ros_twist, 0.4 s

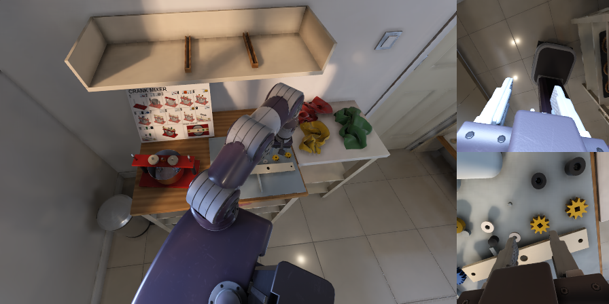R -54 -628 78, 2 2 -100, -93 -36 -2, 49. L 259 248 293, 0 0 -100, 0 -100 0, 60. Base. Head -67 58. Camera -34 -66 894, 21 -48 -85, -92 -40 0

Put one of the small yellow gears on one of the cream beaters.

right_twist: {linear: {x: -0.026, y: -0.016, z: -0.026}, angular: {x: -0.02, y: 0.02, z: -0.10}}
right_gripper: {position: 0.049}
left_twist: {linear: {x: 0.000, y: 0.000, z: 0.000}, angular: {x: 0.00, y: 0.00, z: 0.00}}
left_gripper: {position: 0.060}
cmd_vel: {linear: {x: 0.000, y: 0.000}, angular: {z: 0.000}}
head: {pan: 0.00, tilt: 0.00}
